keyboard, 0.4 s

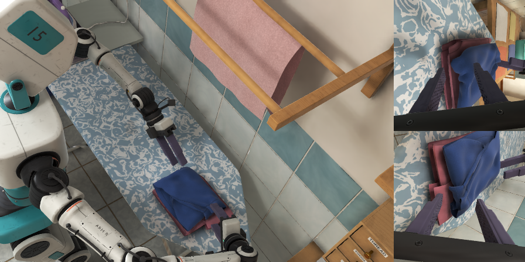R 243 1273 592, -20 62 76, -16 -79 60, 65. L 118 1283 801, 55 62 -55, 43 -78 -45, 56. Base. Camera 1361, 12 80 59, 99 -14 0

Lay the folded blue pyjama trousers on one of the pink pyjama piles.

R> a1 f8 w5 i2 e2 j1 z3 L> d5 f8 s3 q1
